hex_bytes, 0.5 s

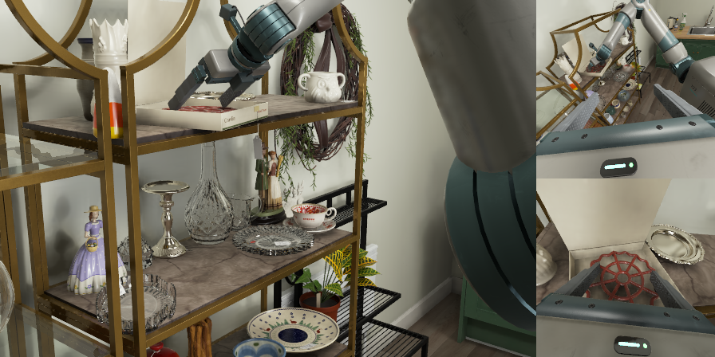R -139 136 1241, -55 56 62, 74 -1 67, 118. L 101 -84 667, 1 48 88, 100 5 -4, 128. Camera 541, 0 23 97, 100 -1 0

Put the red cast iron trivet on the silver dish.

7AF80885E8008008001488037FF805800800800000
